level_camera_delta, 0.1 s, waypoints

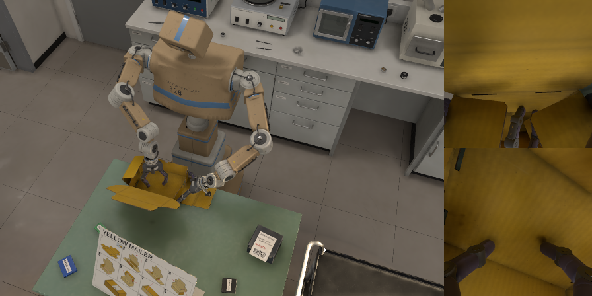R -300 1627 1030, 4 98 -20, 99 -1 16, 55, tips 0 -37 146, 0 35 146. L -182 1633 1012, -72 66 24, -31 0 -95, 126, tips 0 86 138, 0 -86 139. Base. Camera 2506, 1 79 61, 100 -1 0

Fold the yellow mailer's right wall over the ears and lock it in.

R500509501500500500507t500500500i500507502 L498499500500500500499t500468512i500546511 B500500500
